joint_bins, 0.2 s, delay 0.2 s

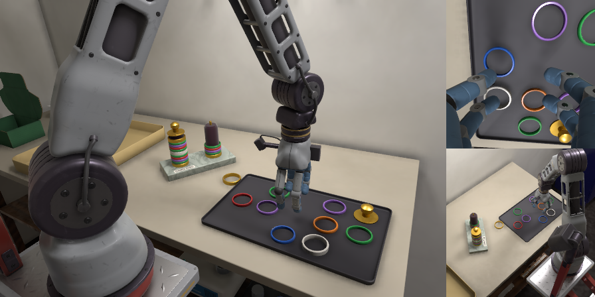R joints 30 24 128 1 28 -37, 649 -206 93, 0 1 -100, 99 11 0, 54, tips 19 -35 146, 18 35 147, -18 35 147, -18 -35 147. Torso joints 406. Base. Camera 60 -411 524, 75 49 -44, 52 -85 -7

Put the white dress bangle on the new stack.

139 134 127 128 123 117 110 128 128 128 128 128 128 128 128 128 128 128 128 128 128 128 128
